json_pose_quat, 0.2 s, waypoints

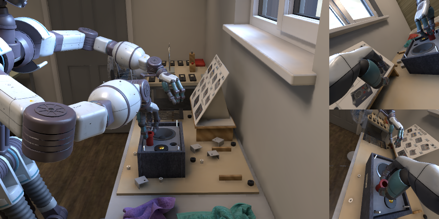R 561 0 1021, 0 0 -100, 41 91 0, 27, tips 22 32 153, 34 78 155, 8 82 154. L 686 353 1037, 31 -36 -88, -58 67 -47, 23, tips 22 -37 153, 33 -80 155, 9 -80 155. Base. Camera 657 -1186 1588, -2 93 -37, 100 1 -3
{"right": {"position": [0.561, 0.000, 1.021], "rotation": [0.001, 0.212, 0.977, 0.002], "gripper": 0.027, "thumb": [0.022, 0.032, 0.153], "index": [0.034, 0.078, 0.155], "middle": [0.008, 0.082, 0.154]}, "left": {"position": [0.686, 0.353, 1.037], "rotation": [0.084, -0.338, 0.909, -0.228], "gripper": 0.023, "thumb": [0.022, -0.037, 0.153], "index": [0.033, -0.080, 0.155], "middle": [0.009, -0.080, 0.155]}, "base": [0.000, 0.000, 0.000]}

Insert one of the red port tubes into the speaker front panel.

{"right": {"position": [0.561, -0.001, 1.016], "rotation": [0.000, 0.213, 0.977, -0.001], "gripper": 0.013, "thumb": [0.024, 0.060, 0.144], "index": [0.032, 0.064, 0.150], "middle": [0.008, 0.068, 0.149]}}
